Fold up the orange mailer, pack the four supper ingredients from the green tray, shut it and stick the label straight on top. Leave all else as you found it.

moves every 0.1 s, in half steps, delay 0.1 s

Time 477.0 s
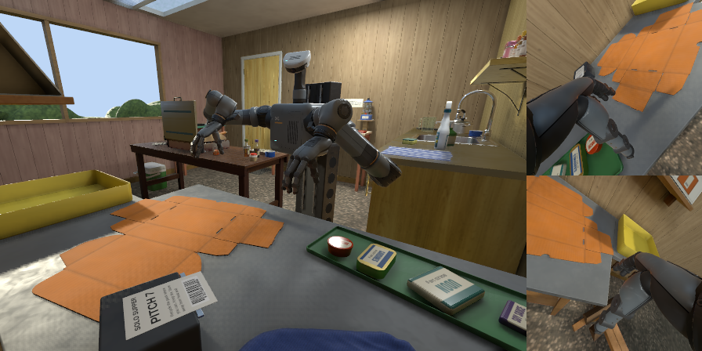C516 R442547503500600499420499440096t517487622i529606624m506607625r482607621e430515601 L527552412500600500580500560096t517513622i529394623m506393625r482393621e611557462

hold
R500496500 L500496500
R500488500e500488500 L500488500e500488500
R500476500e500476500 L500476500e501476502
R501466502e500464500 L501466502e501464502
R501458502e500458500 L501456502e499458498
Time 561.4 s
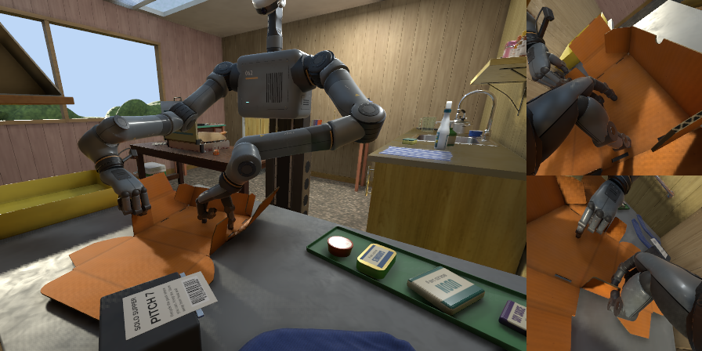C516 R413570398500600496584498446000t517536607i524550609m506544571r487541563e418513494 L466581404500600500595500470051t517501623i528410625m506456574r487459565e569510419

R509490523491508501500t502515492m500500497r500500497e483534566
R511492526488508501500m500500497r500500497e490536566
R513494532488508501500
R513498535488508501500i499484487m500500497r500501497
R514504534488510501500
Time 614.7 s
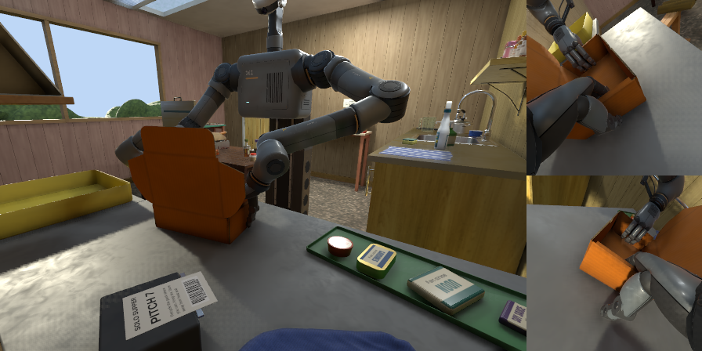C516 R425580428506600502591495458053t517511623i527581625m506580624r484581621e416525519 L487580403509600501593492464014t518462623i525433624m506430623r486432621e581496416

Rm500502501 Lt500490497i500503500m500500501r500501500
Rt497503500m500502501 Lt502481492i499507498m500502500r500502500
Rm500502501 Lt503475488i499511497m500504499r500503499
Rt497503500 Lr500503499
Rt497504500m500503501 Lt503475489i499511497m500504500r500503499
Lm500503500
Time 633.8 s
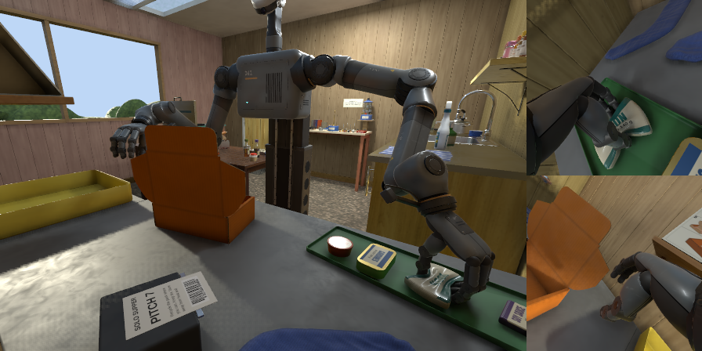C516 R402536426503586450504450414060t517509623i527585624m506586625r484585621e435537546 L586578339497600496461503592043t518500623i525434625m506447626r487449622e611486436

Lt500482500i499508498
Lt500482500i499508498m500507498r500503499
Lt500482499i499509498m500509498r500506499
Lt499483499m500509498
Lt499482498i499509498
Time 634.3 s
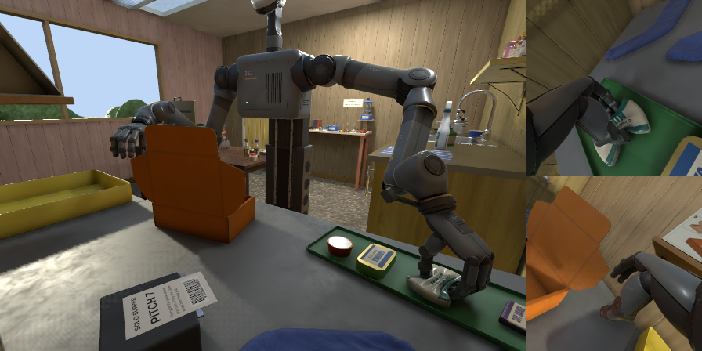C516 R402536427503586450504450414060t517509623i527585624m506586625r484585621e435537546 L586578339497600496460502592032t518493624i525441624m506448625r487447621e611486436

Lt499482499
Lt500482498i499509498
L500502500t500481498
Li499508498
L500504500t500481498i499509497
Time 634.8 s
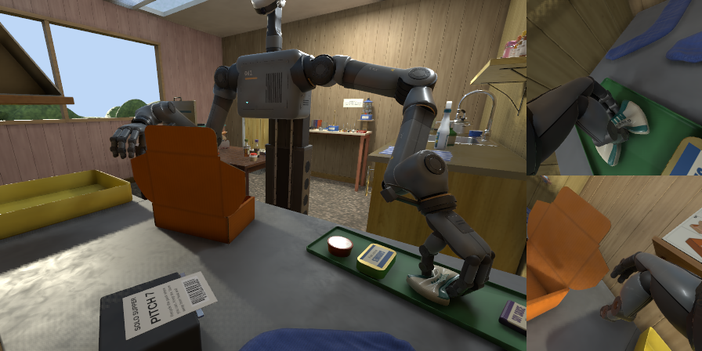C516 R402536427503586450504450414060t517509623i527585624m506586625r484585621e435537546 L586577339497600496460503592026t518490623i524445624m506449626r487450621e611485436

hold
hold
L500502500
hold
hold
Lt500481498
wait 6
L500494500
L500484500
L500474500
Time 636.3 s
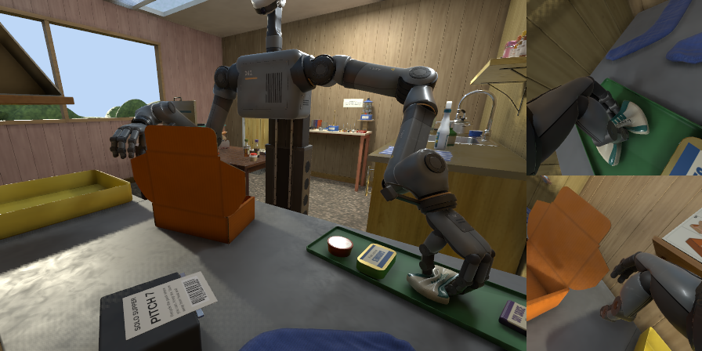C516 R402536426503586450504450414060t517509623i527585624m506586625r484585621e435537546 L586576339497600496460502592025t518490623i524446624m506450626r487450621e611485436

L500462500
L500436500t500481498i499509497
L497412502500502500500
L478406513500504500500
L458418530503508500500t500481498i499509497
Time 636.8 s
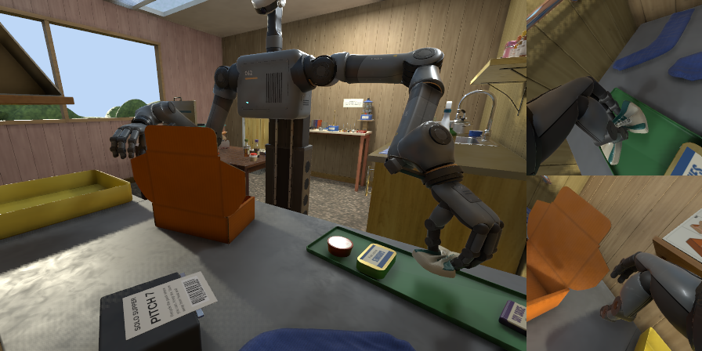C516 R402536426503586450505450414060t517509623i527585624m506586625r484585621e435537546 L585558340496600495462503592024t517489623i524446625m506449626r487450621e613467437

L433448547503512500500
L417476556500514500500
L409492559500514500500t501481498i499510497r500502500
L409496559501514502500i499511497
L409500562501516502500t501491498i499507498
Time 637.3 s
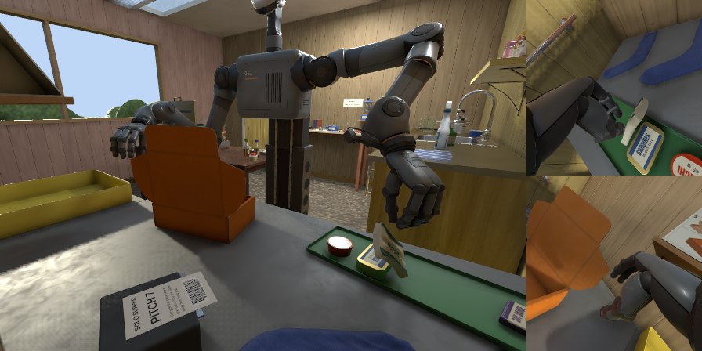C516 R402536426503586450504450414060t517509623i527585624m506586625r484585621e435537546 L565551353496600496472503596002t517473622i523454623m506456623r487452621e612457437

L409500562501516502500t500495499e502522496
L427498546501512502500t499499502i500496502m500497502
L463498524500506500500t500499502i501492502m500493501r500496500
Lt500497502m500493501
Lt500494500
